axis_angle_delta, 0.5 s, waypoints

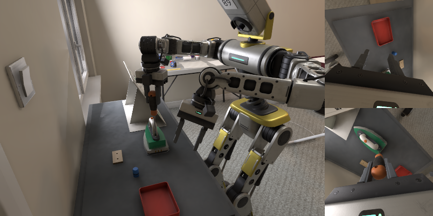R 517 3 245, 0 0 -100, -65 76 0, 33. L 507 240 191, 41 2 -91, 74 -59 32, 54. Base. Camera 783 717 574, -35 -83 -43, -91 41 -4

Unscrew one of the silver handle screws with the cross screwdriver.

right position: 0.0 0.0 0.8; rotation: 0.00 0.00 -1.00 6.1; gripper: 0.0
left position: -0.1 0.0 0.0; rotation: -0.23 0.90 0.36 0.2
base: 0.0 0.0 0.0
